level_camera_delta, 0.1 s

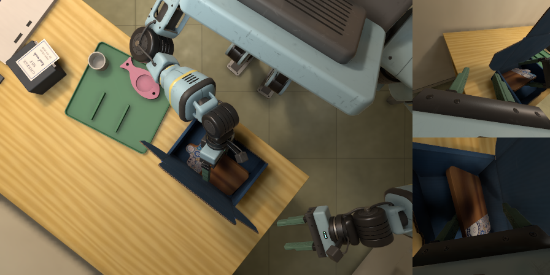R 5 930 -96, -5 79 -61, -51 -55 -66, 92. L 190 809 -265, -81 52 -26, -31 1 95, 54. Base. Camera 1015, -2 100 -1, 100 2 0

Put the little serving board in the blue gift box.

R499510502511503500500 L500500500 B500500500
